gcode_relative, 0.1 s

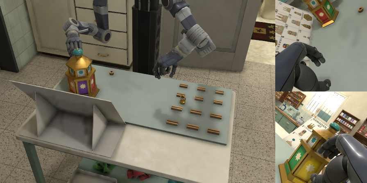R 491 -138 983, 56 41 -72, 58 42 69, 50, tips 14 15 124, 21 79 125, 4 79 125, -12 80 122, -27 82 109. L 503 306 1006, 0 -1 -100, -42 91 -1, 40, tips 15 -20 124, 23 -75 126, 6 -74 125, -10 -40 66, -21 -39 60. Base. Camera 1598 583 1813, -73 -27 -63, -35 94 1

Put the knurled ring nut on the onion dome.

T1 G91 G1 X0.0 Y0.0 Z0.0 A0.0 B0.0 C0.0 S50.1
T2 G91 G1 X-3.7 Y18.6 Z-12.2 A-0.1 B0.0 C0.7 S39.9
